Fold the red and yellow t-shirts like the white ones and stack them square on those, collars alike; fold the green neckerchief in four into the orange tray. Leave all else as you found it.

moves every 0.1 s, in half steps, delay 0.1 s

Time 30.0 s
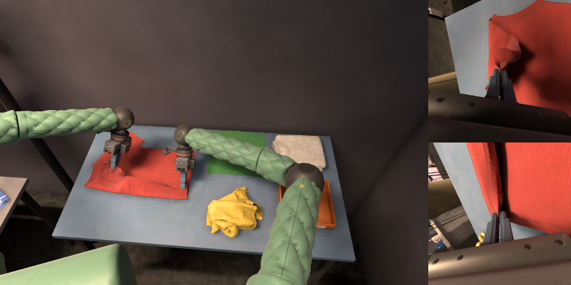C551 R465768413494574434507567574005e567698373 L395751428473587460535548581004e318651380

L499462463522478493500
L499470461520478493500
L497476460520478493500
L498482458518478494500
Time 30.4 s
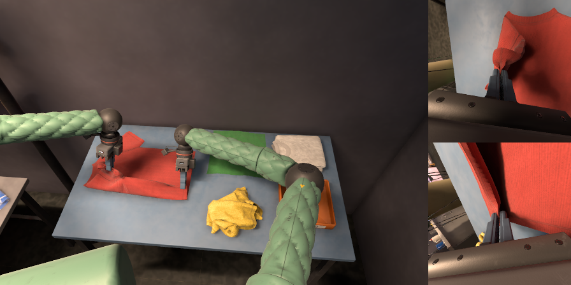C551 R465768413494575434507567574005e567698373 L395744421482594471524532592004e306647370

L498490456518476494500e463498466
L499502454516476492500
L497512452516476492500
L496524450514478493500
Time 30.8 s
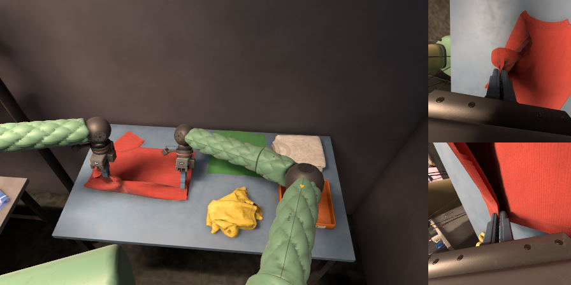C551 R465768413494574434507567574005e567698373 L394742413490598481510520598004e295647360

L497530452510480492500
L498528465508484494500
L499518477505490497500
L501508488
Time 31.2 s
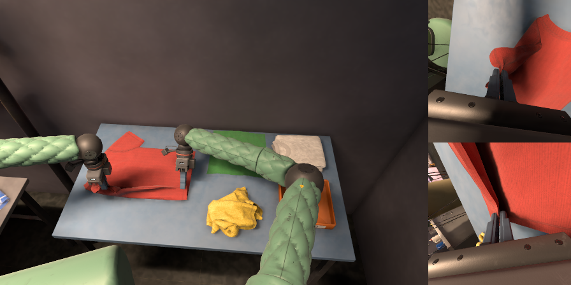C551 R465768413494575434507567574005e567698373 L393749403499600490494510599004e288652353

L503500495500498500500
hold
hold
L500496498
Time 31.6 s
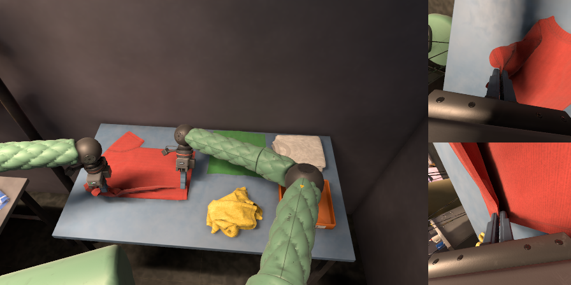C551 R465768413494574434507567574005e567698373 L393750401499600491492509599004e287652352

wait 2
L503498505497506503500
L503498513493514504500e531492534
L505498522488520507500
L505498530485522509500
